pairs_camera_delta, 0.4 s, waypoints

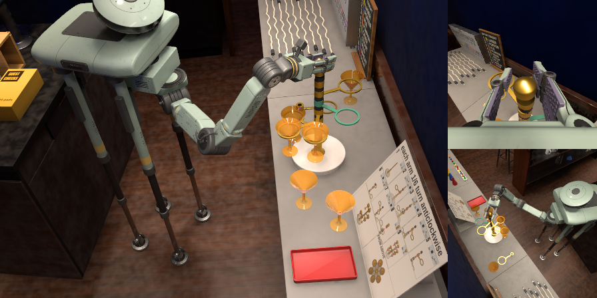R 320 -285 1554, 78 -26 56, 61 50 -61, 40. Base. Camera 2209, -12 -70 -70

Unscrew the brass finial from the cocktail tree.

position x=-14 y=+13 z=-14 rotation rx=+0.0 ry=+0.0 rz=+0.0 | base forward=+0 left=+0 turn_left=+0.0
